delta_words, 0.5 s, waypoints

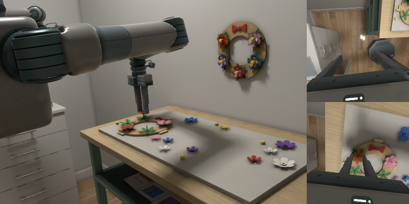R -78 336 1248, 0 100 0, 62 0 -79, 37. L -522 127 1357, 0 100 0, 67 0 -74, 128. Base. Camera 401, -2 23 97, 100 9 0

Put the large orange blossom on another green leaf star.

R down 7 tipaway 0 open 4 L right 0 B500500500
